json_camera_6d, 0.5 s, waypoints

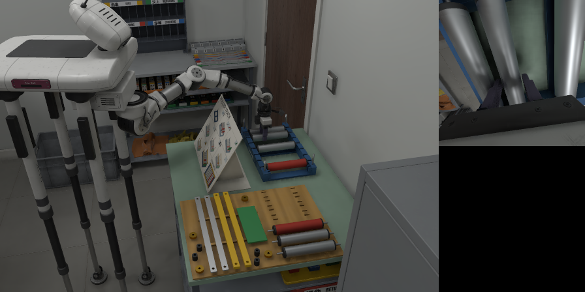R 221 -51 2149, 1 85 53, 19 52 -83, 43. Base. Camera 1169, -2 -84 -54
{"arm": {"position": [0.221, -0.051, 2.149], "rotation": [0.981, -0.111, 0.158, 0.193, 0.522, -0.831], "gripper": 0.043}, "base": [0.000, 0.000, 0.000]}

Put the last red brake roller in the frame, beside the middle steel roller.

{"arm": {"position": [0.223, -0.059, 2.074], "rotation": [0.981, -0.112, 0.157, 0.193, 0.522, -0.831], "gripper": 0.048}, "base": [0.000, 0.000, 0.000]}
